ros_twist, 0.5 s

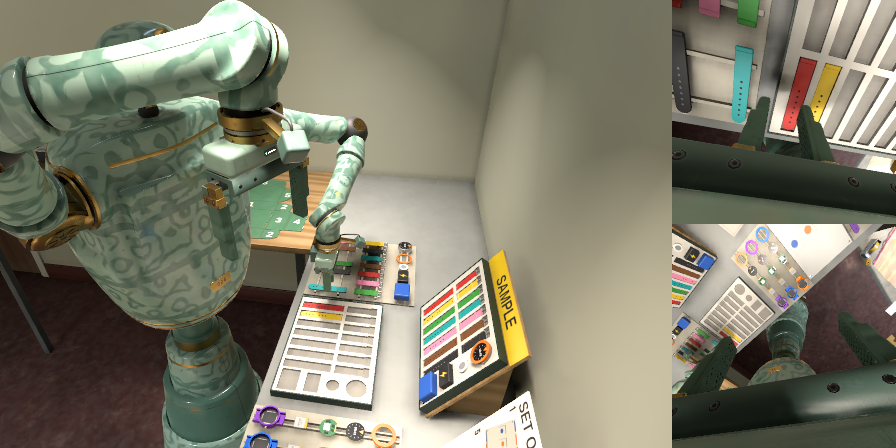R 464 -158 583, 3 0 -100, -10 -99 -1, 110. L 261 263 90, 0 0 -100, 40 -92 0, 31. Base. Camera 790 -491 885, -46 70 -55, 83 55 -1

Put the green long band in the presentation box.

right_twist: {linear: {x: 0.000, y: 0.000, z: 0.000}, angular: {x: 0.00, y: 0.00, z: 0.00}}
right_gripper: {position: 0.110}
left_twist: {linear: {x: -0.088, y: 0.202, z: 0.015}, angular: {x: 0.00, y: 0.00, z: 0.00}}
left_gripper: {position: 0.031}
cmd_vel: {linear: {x: 0.000, y: 0.000}, angular: {z: 0.000}}
